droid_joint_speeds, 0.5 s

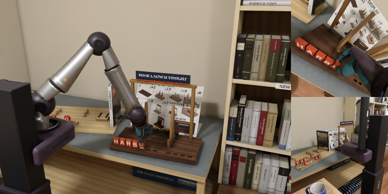R joints 51 48 -9 108 86 39 -138, 382 -324 75, 1 0 -100, 100 7 1, 11, tips 15 33 124, 24 59 125, 6 59 125, -10 43 56, -22 42 51. Torso joints 795. Base. Camera -788 -826 802, 86 35 -36, 38 -93 -1

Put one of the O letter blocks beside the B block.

[0.02, 0.07, 0.02, -0.01, 0.09, -0.01, -0.12, 1.00, 0.000, 0.000, 0.000, 0.000, 0.000, 0.000, 0.000, 0.000, 0.000, 0.000, 0.000, 0.000, 0.000, 0.000, 0.000, 0.000, 0.000, 0.000, 0.000]
